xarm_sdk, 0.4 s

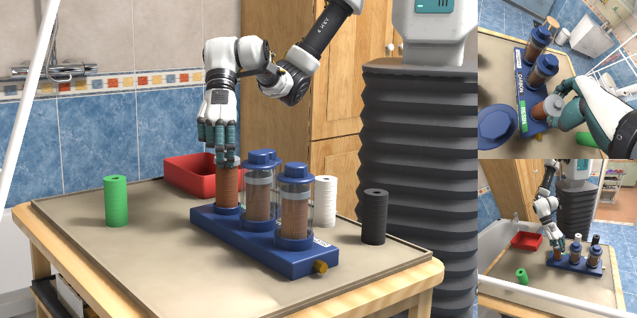R 500 -342 957, 0 0 -100, 94 35 0, 45, tips 15 16 124, 25 76 125, 6 76 125, -10 40 62, -21 39 56. Base. Camera 1510 112 1244, -89 -38 -25, -39 92 0
arm.set_servo_cartesian([500.0, -341.9, 956.7, -179.8, -0.2, 110.2])
arm.set_gripper_position(395)
arm.move_thumb(14.8, 16.3, 124.4)
arm.move_index(24.8, 76.3, 125.5)
arm.move_middle(6.1, 75.5, 125.1)
arm.move_ring(-9.8, 40.0, 61.5)
arm.move_little(-20.7, 39.5, 55.9)
base.move(0.0, 0.0, 0.0)

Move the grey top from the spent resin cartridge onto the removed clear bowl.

arm.set_servo_cartesian([499.9, -341.8, 971.8, -179.8, -0.2, 110.2])
arm.set_gripper_position(264)
arm.move_thumb(18.9, 54.8, 112.1)
arm.move_index(22.1, 55.7, 121.2)
arm.move_middle(5.7, 55.8, 119.1)
arm.move_ring(-9.8, 40.9, 56.9)
arm.move_little(-21.1, 40.5, 52.5)
base.move(0.0, -0.1, 0.0)
